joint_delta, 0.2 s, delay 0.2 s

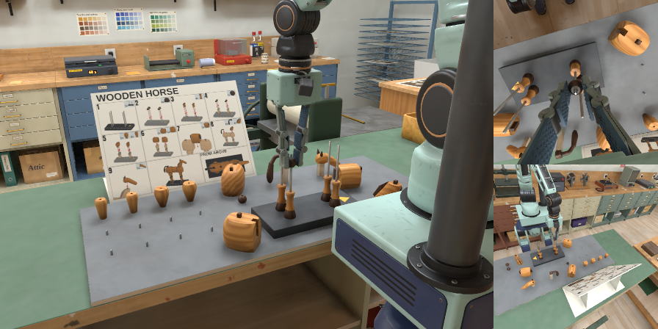R joints 10 9 25 131 -6 40 20, 367 82 176, 2 0 -100, 0 100 0, 21. Torso joints 431. Base. Camera -340 495 479, 85 -37 -37, -41 -91 -2

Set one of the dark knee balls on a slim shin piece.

R493572498525428413567492 B500500500
